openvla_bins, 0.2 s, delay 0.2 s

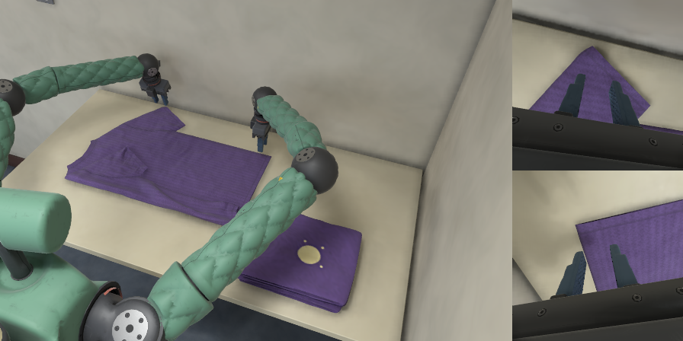R 23 -94 1676, -3 71 70, -33 66 -68, 34. L -392 -288 1855, 7 50 86, 94 26 -22, 34. Base. Camera 1192, 3 -71 -71

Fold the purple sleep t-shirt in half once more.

130 133 133 128 128 128 78 129 131 135 127 127 129 78 128 128 128
